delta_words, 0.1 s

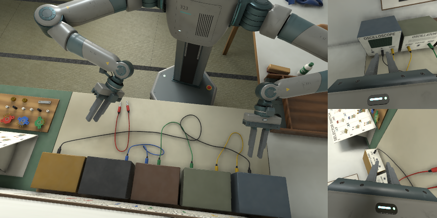R -305 808 317, -58 57 -59, 51 81 28, 28. L 379 812 162, -9 57 -82, -99 0 11, 28. Camera 925, 1 91 41, 100 -1 0

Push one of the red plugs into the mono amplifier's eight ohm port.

R right 22 away 8 tipaway 12 cw 14 tipright 8 L right 1 down 1 tipaway 0
